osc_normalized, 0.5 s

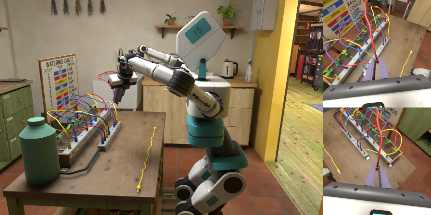R 536 -344 259, 38 37 -85, 66 -75 -3, 12. L 506 135 260, 33 -51 -79, -79 -61 6, 12. Base. Camera 242 1375 570, 3 -96 -27, -100 -4 1

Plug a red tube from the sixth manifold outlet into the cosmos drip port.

[0.540, 0.424, -0.050, 0.254, -0.107, -0.249, 1.00, 0.245, -0.614, -0.117, -0.258, -0.093, 0.237, 1.00, 0.000, 0.000, 0.000]
